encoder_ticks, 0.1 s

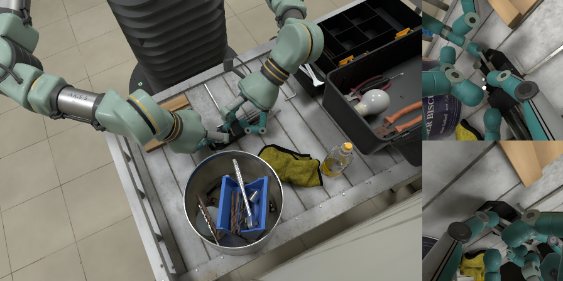R joints 73 30 -81 78 -108 83 87, 555 -88 28, -6 43 -90, -36 83 42, 10, tips 0 0 147, 17 10 108, -17 9 108. L joints 39 11 -30 84 -140 95 168, 551 -31 34, 9 -78 -62, -93 16 -33, 10, tips 0 1 147, 16 -10 108, -16 -10 108. Torso joints 207. Base. Camera 858 -147 643, -43 9 -90, 44 89 -12
2873,2390,1121,2936,819,2997,3041,10,0,0,147,17,10,108,-17,9,108,2495,2175,1711,3000,453,3124,3955,10,0,1,147,16,-10,108,-16,-10,108,207,0,0,2048

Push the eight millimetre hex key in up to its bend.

2873,2389,1121,2934,820,2997,3040,10,0,0,146,17,10,108,-17,9,108,2489,2174,1709,2991,450,3118,3949,17,0,11,151,16,-10,108,-16,-10,108,207,0,0,2048
